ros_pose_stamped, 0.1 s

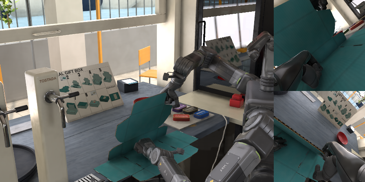R 399 -86 183, -18 10 -98, 86 -47 -21, 25, tips 16 20 107, 16 75 108, 6 44 75, -10 40 66, -21 39 59. L 483 58 11, 43 -47 -78, -52 58 -63, 0, tips 21 -44 80, 17 -49 125, 6 -43 75, -10 -40 66, -22 -39 60. Base. Camera 84 1285 729, 31 -90 -31, -95 -32 -2
right_pose: {position: {x: 0.3993, y: -0.0855, z: 0.1832}, orientation: {x: -0.854, y: -0.509, z: 0.053, w: 0.090}}
right_gripper: {position: 0.0245}
right_thumb: {thumb_x: 0.0164, thumb_y: 0.0198, thumb_z: 0.1065}
right_index: {index_x: 0.0164, index_y: 0.0750, index_z: 0.1079}
right_middle: {middle_x: 0.0061, middle_y: 0.0436, middle_z: 0.0746}
right_ring: {ring_x: -0.0099, ring_y: 0.0403, ring_z: 0.0661}
right_little: {little_x: -0.0208, little_y: 0.0390, little_z: 0.0594}
left_pose: {position: {x: 0.4833, y: 0.0580, z: 0.0108}, orientation: {x: -0.338, y: 0.880, z: -0.312, w: 0.122}}
left_gripper: {position: 0.0000}
left_thumb: {thumb_x: 0.0208, thumb_y: -0.0442, thumb_z: 0.0804}
left_index: {index_x: 0.0170, index_y: -0.0486, index_z: 0.1248}
left_middle: {middle_x: 0.0059, middle_y: -0.0435, middle_z: 0.0746}
left_ring: {ring_x: -0.0101, ring_y: -0.0401, ring_z: 0.0665}
left_little: {little_x: -0.0225, little_y: -0.0386, little_z: 0.0597}
base: {forward: 0.0000, left: 0.0000, turn_left: 0.000}

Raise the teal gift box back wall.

right_pose: {position: {x: 0.4476, y: -0.1121, z: 0.1873}, orientation: {x: -0.858, y: -0.511, z: 0.028, w: 0.045}}
right_gripper: {position: 0.0243}
right_thumb: {thumb_x: 0.0165, thumb_y: 0.0190, thumb_z: 0.1063}
right_index: {index_x: 0.0164, index_y: 0.0740, index_z: 0.1079}
right_middle: {middle_x: 0.0061, middle_y: 0.0436, middle_z: 0.0747}
right_ring: {ring_x: -0.0100, ring_y: 0.0403, ring_z: 0.0663}
right_little: {little_x: -0.0205, little_y: 0.0390, little_z: 0.0593}
left_pose: {position: {x: 0.4827, y: 0.0584, z: 0.0008}, orientation: {x: -0.341, y: 0.882, z: -0.304, w: 0.118}}
left_thumb: {thumb_x: 0.0215, thumb_y: -0.0439, thumb_z: 0.0802}
left_index: {index_x: 0.0182, index_y: -0.0408, index_z: 0.1214}
left_middle: {middle_x: 0.0057, middle_y: -0.0438, middle_z: 0.0746}
left_ring: {ring_x: -0.0102, ring_y: -0.0403, ring_z: 0.0657}
left_little: {little_x: -0.0223, little_y: -0.0383, little_z: 0.0594}
base: {forward: -0.0001, left: -0.0001, turn_left: 0.000}
